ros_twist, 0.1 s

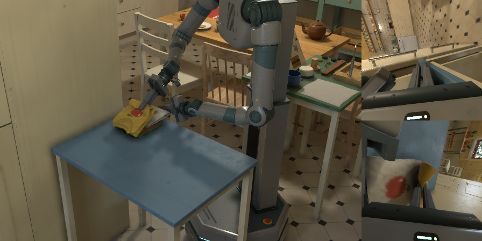R 511 -101 900, 72 40 -57, 50 28 82, 7. L 395 -182 834, 46 -81 -36, -17 31 -93, 8. Base. Camera 1013 1886 1977, -29 -82 -49, -94 33 1

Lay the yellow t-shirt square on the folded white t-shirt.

right_twist: {linear: {x: 0.000, y: 0.000, z: 0.000}, angular: {x: 0.00, y: 0.00, z: 0.00}}
right_gripper: {position: 0.006}
left_twist: {linear: {x: 0.031, y: 0.013, z: 0.009}, angular: {x: 0.00, y: 0.00, z: 0.00}}
left_gripper: {position: 0.009}
cmd_vel: {linear: {x: 0.000, y: 0.000}, angular: {z: 0.00}}
